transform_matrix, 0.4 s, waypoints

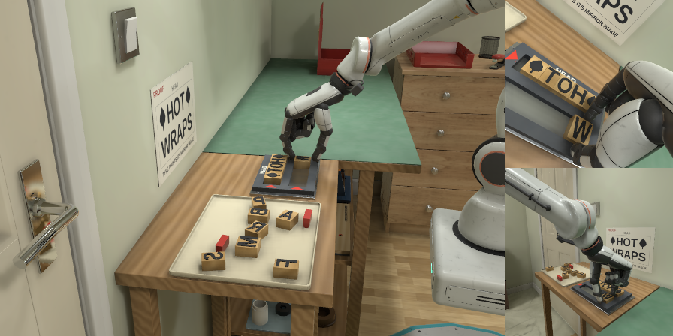R 516 -137 841, 2 0 -100, 100 10 2, 24, tips 21 36 177, 22 99 178, 9 64 89, -14 61 79, -31 59 72. Base. Camera 286 1058 1320, 27 -88 -39, -96 -29 -1
matrix: -0.097 0.995 0.019 0.516 0.995 0.097 0.003 -0.137 0.001 0.020 -1.000 0.841; gripper: 0.024; thumb: 0.021 0.036 0.177; index: 0.022 0.099 0.178; middle: 0.009 0.064 0.089; ring: -0.014 0.061 0.079; little: -0.031 0.059 0.072
base: 0.000 0.000 0.000

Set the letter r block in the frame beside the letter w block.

matrix: -0.094 0.995 0.022 0.518 0.996 0.094 0.005 -0.149 0.003 0.023 -1.000 0.851; gripper: 0.025; thumb: 0.021 0.034 0.177; middle: 0.009 0.063 0.093; ring: -0.014 0.060 0.081; little: -0.031 0.058 0.074
